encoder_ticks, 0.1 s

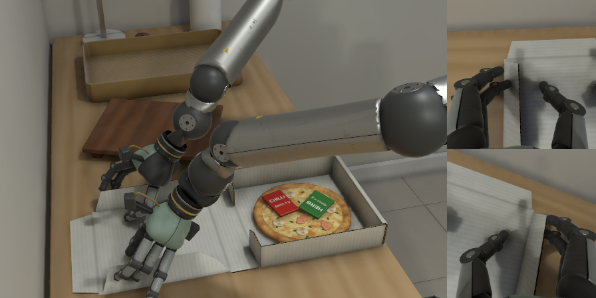R joints 88 8 -131 57 -30 -14 -146, 805 -115 27, 65 1 -76, 30 -92 24, 52, tips 0 -31 143, 23 50 146, 0 38 146, -23 101 131. L joints 79 7 -109 49 -38 -22 -146, 806 61 29, 64 -2 -77, -10 -99 -6, 46, tips 0 39 145, 23 -38 147, 0 -25 145, -23 -103 129. Torso joints 789. Base. Camera 817 843 791, -19 -81 -56, -97 23 -1
3052,2144,556,2693,1706,1887,388,52,0,-31,143,23,50,146,0,38,146,-23,101,131,2952,2123,806,2606,1618,1799,384,46,0,39,145,23,-38,147,0,-25,145,-23,-103,129,789,0,0,2048

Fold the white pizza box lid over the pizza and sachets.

3044,2135,551,2685,1702,1892,382,58,0,-38,145,23,43,147,0,38,146,-23,101,131,2976,2140,746,2646,1631,1821,297,46,0,40,145,23,-37,147,0,-26,146,-23,-103,129,789,0,0,2048
